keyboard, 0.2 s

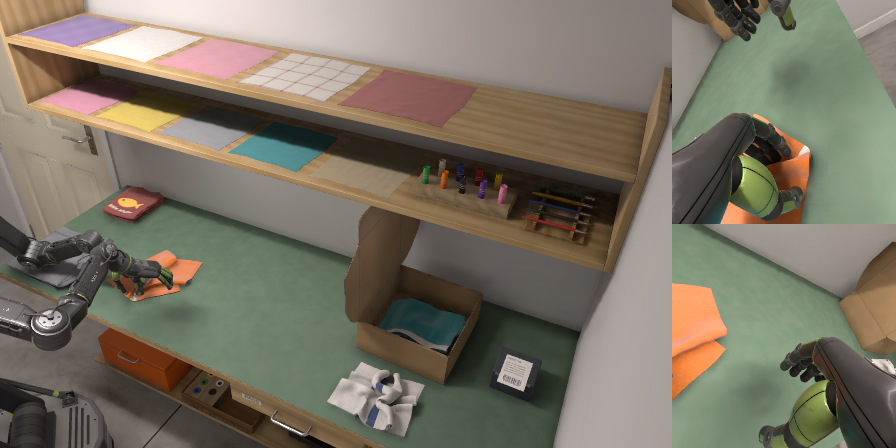R -593 1257 1410, 7 100 3, 89 -7 46, 69, tips 15 5 124, 21 89 126, 4 89 125, -13 89 121, -28 92 108. L -719 1358 1506, 4 100 -2, -99 5 12, 37, tips 15 -21 124, 21 -73 125, 4 -73 125, -13 -73 122, -28 -75 109. Base. Camera 1384, 0 58 82, 100 0 0

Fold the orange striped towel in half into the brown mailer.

L> r4 z12 thumb 0 2 0 index 0 -2 0 middle 0 -1 0 ring 0 -1 0 little 0 -1 0
